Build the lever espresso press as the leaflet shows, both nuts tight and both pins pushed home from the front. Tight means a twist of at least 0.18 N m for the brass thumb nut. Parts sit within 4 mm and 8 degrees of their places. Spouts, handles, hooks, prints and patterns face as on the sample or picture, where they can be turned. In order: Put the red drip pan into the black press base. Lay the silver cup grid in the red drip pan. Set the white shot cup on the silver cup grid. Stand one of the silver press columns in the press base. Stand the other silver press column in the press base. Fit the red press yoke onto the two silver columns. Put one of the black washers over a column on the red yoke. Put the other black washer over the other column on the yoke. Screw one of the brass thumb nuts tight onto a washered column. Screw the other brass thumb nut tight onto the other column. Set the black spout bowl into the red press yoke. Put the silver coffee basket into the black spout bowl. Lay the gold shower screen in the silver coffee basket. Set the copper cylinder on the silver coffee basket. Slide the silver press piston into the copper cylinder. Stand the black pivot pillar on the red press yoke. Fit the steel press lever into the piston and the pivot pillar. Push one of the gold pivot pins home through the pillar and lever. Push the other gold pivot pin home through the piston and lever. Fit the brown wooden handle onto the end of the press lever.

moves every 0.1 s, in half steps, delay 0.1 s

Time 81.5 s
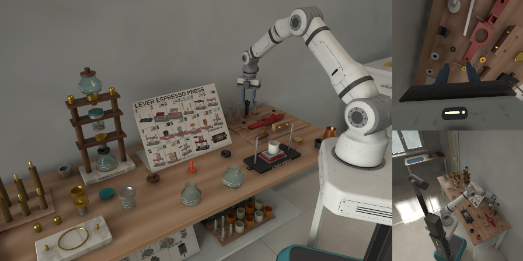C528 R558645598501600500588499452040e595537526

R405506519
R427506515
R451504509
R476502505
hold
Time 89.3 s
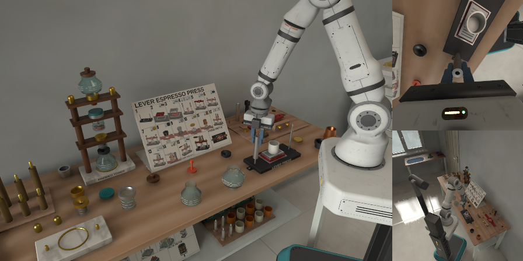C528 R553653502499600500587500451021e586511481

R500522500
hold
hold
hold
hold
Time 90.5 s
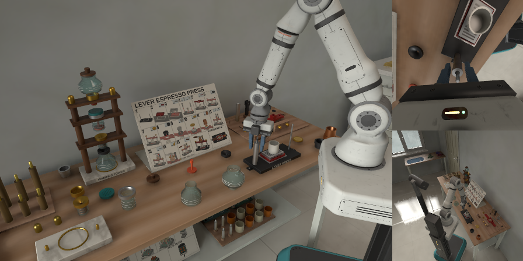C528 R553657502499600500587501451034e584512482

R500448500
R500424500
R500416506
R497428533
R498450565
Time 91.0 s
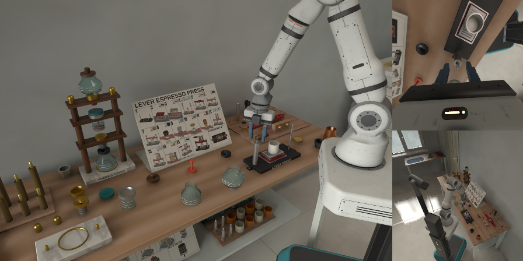C528 R553641502499600500587501451040e598504475

R496478596
R494498611
R494508616
R494512616
R496512618
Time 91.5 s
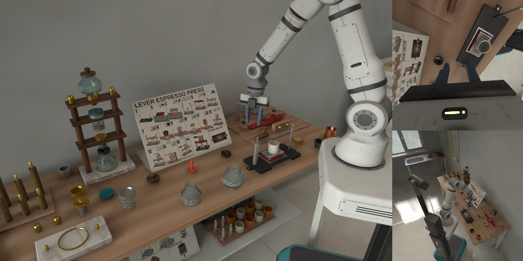C528 R552638528499600499587500451040e596509488

R494512616
R494512616
R494512616501498499500
R495510619
R493510618
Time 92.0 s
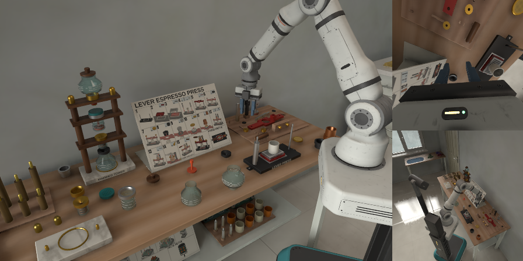C528 R552640555500600499588500452040e593517502

R494512616
R494512616
R496512618
R494510616
R496510612
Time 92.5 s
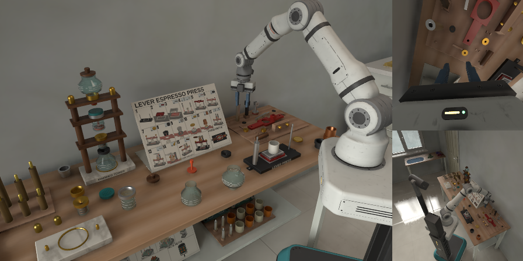C528 R551644588500600499588500452040e590536523

R495510604
R495508580
R497506554
R498502526
hold
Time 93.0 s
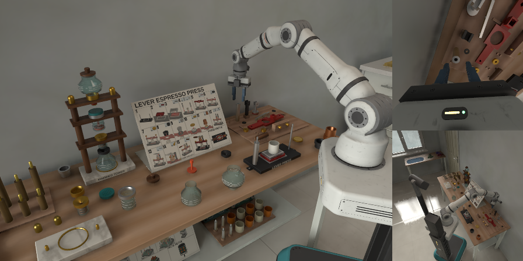C528 R550646608500600499588500452040e589550532

R500498500
hold
hold
hold
R500520500
R500540500
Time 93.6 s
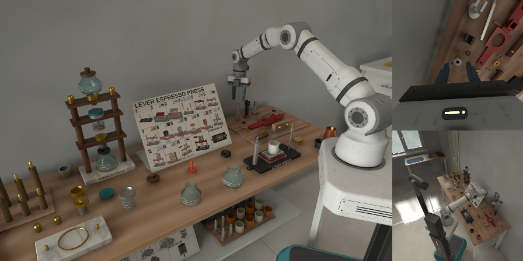C528 R550646609500600500588500452040e589551533

R500556500
R500556500
R499546499
R500532500
R500514500
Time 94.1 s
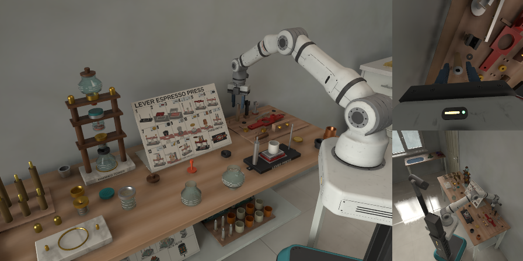C528 R550658609500600500588500452040e588557535

hold
hold
hold
R500500500500498500493
hold
hold
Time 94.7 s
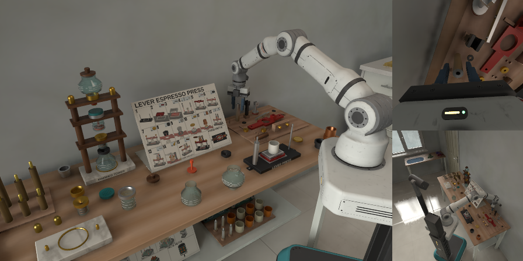C528 R550660609500600500588500453039e588558536

R500500500500500500493
hold
R500500500500500500493
hold
R500498500500500500493
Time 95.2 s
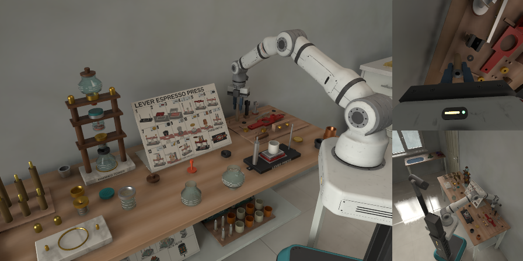C528 R550660610500600500588500453021e588558536

hold
hold
R500498500500500500504
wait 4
R500480500
R501462499
R503444497
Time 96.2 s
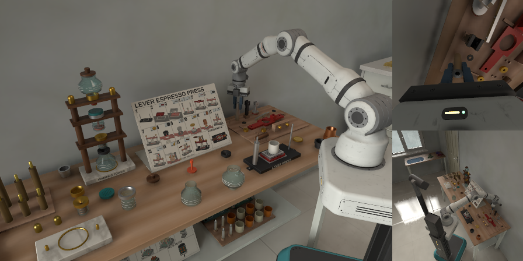C528 R550657610500600500588500453021e588558536

R507440490
R525446463
R545456430
R557462411
R559464408
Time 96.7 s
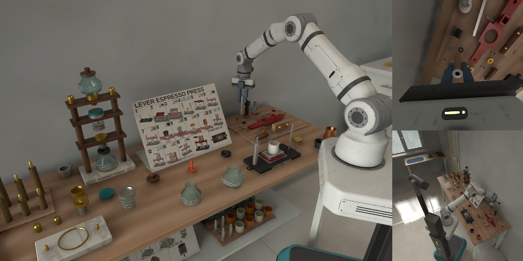C528 R558644597500600500588500453021e593537526

R559468408
R559468408
R561466406499502501500
R559466408
R559468408
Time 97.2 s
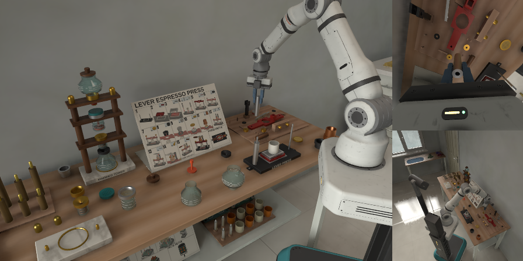C528 R572636574499600500588501452021e604517509

R558468407
R559468408
R559466408
R559466408
R558468409
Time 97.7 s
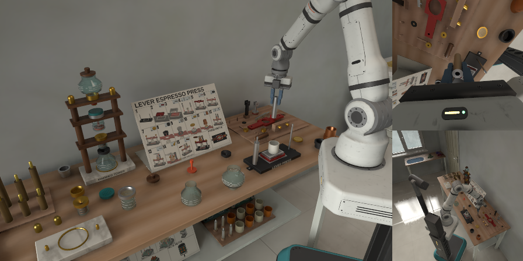C528 R587627550499600500588501452021e615504488

R555470412
R550472421499502499500
R539478439
R526484459
R512492481
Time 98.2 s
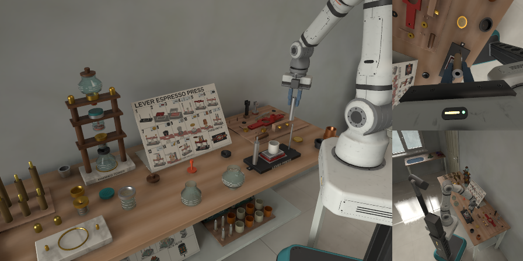C528 R598622532499600500587501451021e623499471

hold
hold
hold
R498508490
R496516483
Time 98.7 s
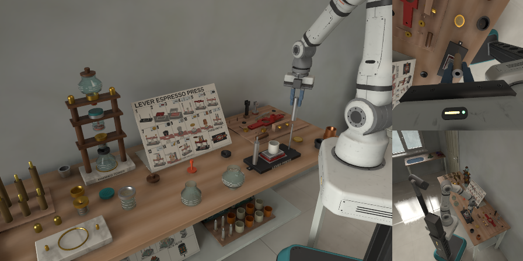C528 R598622530499600500587500451021e624498468

R496520486
R498518496
R500520500
R500526500
R500542500
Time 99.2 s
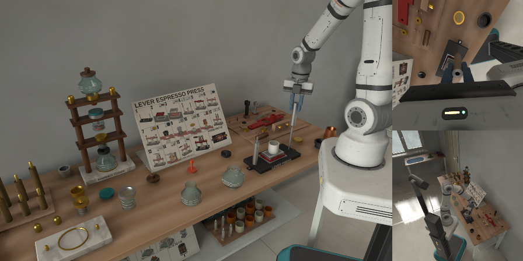C528 R598627529499600500587500451021e622499472

R499558499
R499566499
R500568500
R501568499
R500568500
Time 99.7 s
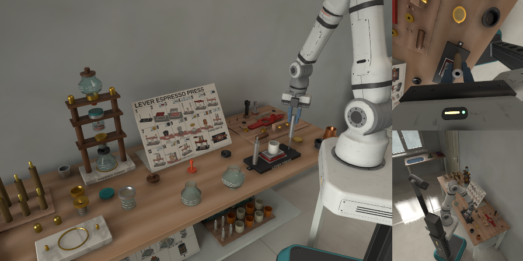C528 R598644529500600500587500451021e615504488

R500564500
R500558500
R500542500
R500526500
hold
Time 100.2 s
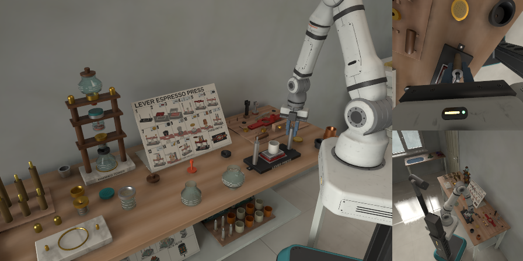C528 R598657529500600500587500451021e610511501

R500502500
hold
hold
R500500500500500500513
hold
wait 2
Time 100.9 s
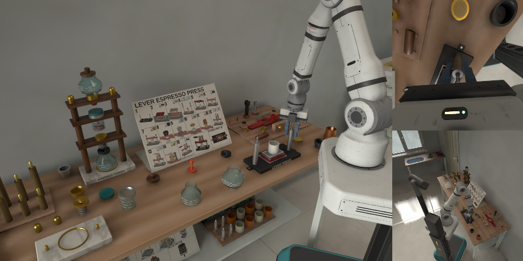C528 R598658529500600500587500451034e610511501

hold
hold
R500476500500500500540
R500452500500500500540
R501430499501500501540
R500420503500500500532
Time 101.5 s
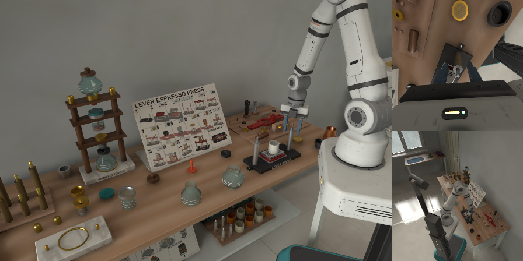C528 R598650529499600500587501451055e613506493

R497424521500504500500
R491438546501510499500
R487470577500516497500
R482500597500520497500
R481526604501522499500
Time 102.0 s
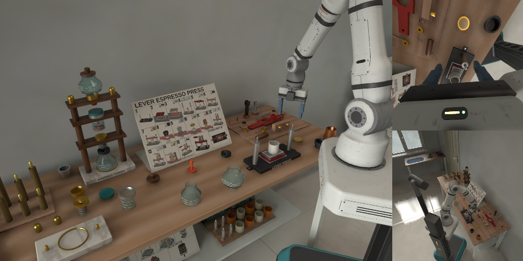C528 R596637540500600500583500444078e617503486

R482540603501522499500
R484546599503522500500
R484550599503522500500
R484550599503522500500
R484550599501522499500
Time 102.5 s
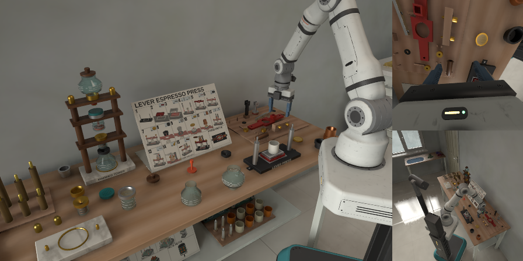C528 R592648566501600501571500429078e611515508

R482550600503522497500
R482550597504520498500
R483548593503518500500
R486542584503518500500
R488532564503514500500
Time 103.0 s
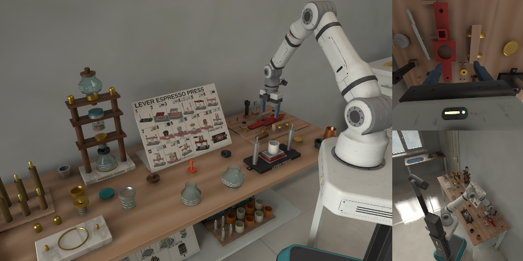C528 R588661592503600502555500417078e606536529

R492522541503510500500
R497510521
hold
hold
hold
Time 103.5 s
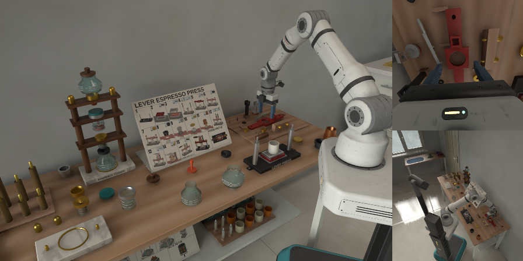C528 R587664598503600502551500414078e605541533

hold
R503516503
R506532505500502500500
R506546505
R503546503
R500536500
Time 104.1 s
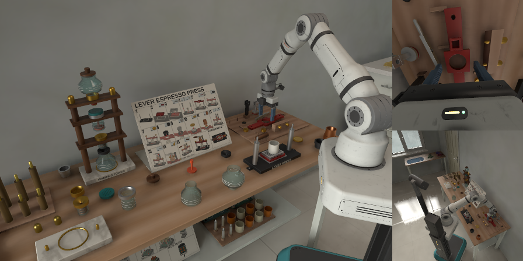C528 R588671599503600502551500414078e604546536

R500524500
R500512500
hold
hold
hold
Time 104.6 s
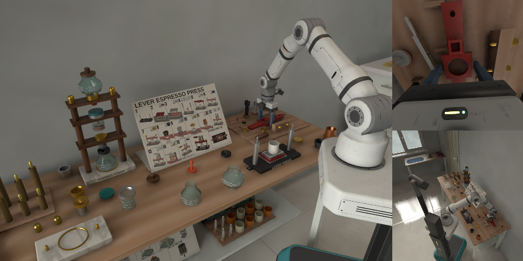C528 R588676599503600503551501414078e604548537

R500500500500500500492
hold
hold
R500498500500500500492
hold
R500498500500500500492
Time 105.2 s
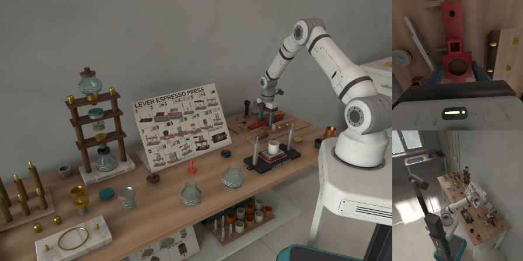C528 R588676599503600502551500414066e604548537

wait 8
R500476500
R500454494
R493436466
R484434437
R477438412
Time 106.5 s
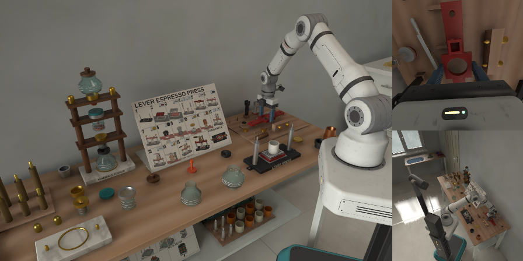C528 R587667595503600503551501414066e604538531

R475448399497498500500
R475456394
R473458392497500503500
R473460389
R475460391
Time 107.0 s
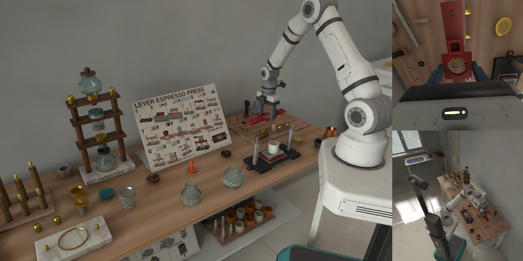C528 R580655572503600502551500414066e602524517

R475462391499500501500
R473462392497500503500
R475460391
R473460392
R474462395499500501500
